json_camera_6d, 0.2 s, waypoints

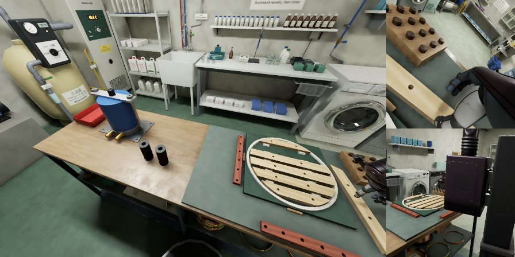R 646 255 477, 0 73 68, 98 14 -15, 44, tips 12 11 104, 20 68 105, 5 68 105, -8 34 55, -18 33 50. Base. Head 6 43. Camera 582, 0 -73 -68
{"arm": {"position": [0.646, 0.255, 0.477], "rotation": [0.207, -0.666, 0.716, 0.978, 0.143, -0.150], "gripper": 0.044, "thumb": [0.012, 0.011, 0.104], "index": [0.020, 0.068, 0.105], "middle": [0.005, 0.068, 0.105], "ring": [-0.008, 0.034, 0.055], "little": [-0.018, 0.033, 0.050]}, "base": [0.000, 0.000, 0.000], "head": [0.101, 0.748]}

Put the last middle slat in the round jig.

{"arm": {"position": [0.645, 0.256, 0.479], "rotation": [0.206, -0.666, 0.717, 0.979, 0.142, -0.149], "gripper": 0.044, "thumb": [0.012, 0.011, 0.104], "index": [0.020, 0.068, 0.105], "middle": [0.005, 0.068, 0.105], "ring": [-0.008, 0.034, 0.054], "little": [-0.018, 0.033, 0.049]}, "base": [0.000, 0.000, 0.000], "head": [0.101, 0.748]}
